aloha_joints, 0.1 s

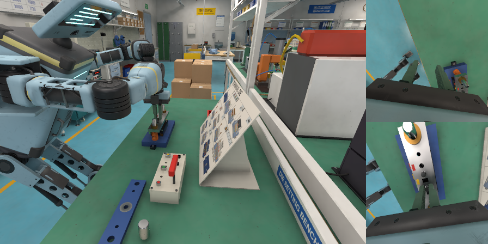R joints 117 27 -84 100 -93 95 -3, 506 -96 101, 1 0 -100, 97 -26 1, 11. L joints 130 44 -88 113 -80 95 115, 463 182 166, 0 -1 -100, 71 -71 1, 45. Torso joints 366. Base. Camera 506 -919 449, 13 90 -42, 99 -14 0
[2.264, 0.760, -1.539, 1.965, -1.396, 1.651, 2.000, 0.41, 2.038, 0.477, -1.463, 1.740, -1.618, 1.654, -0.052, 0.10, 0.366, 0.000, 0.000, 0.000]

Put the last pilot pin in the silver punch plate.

[2.264, 0.761, -1.539, 1.965, -1.396, 1.651, 2.000, 0.41, 2.030, 0.478, -1.467, 1.741, -1.626, 1.648, -0.052, 0.00, 0.366, 0.000, 0.000, 0.000]
